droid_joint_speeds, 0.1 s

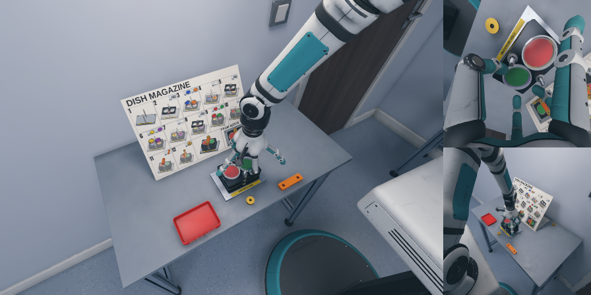R joints -37 42 110 0 27 49, 452 294 94, 0 0 -100, 98 -20 0, 60, tips 0 -38 140, 105 -35 136, 22 31 140, -23 31 140, -109 -36 131. Torso joints 805. Base. Camera 105 537 687, 57 -24 -78, -39 -92 0

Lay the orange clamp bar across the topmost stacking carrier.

[0.01, -0.24, 0.05, 0.00, 0.20, 0.04, 0.62, 0.000, 0.000, 0.000, 0.011, -0.004, -0.008, 0.006, 0.005, 0.010, -0.006, 0.005, 0.010, -0.023, -0.006, -0.011, -0.001, 0.000, 0.000, 0.00]
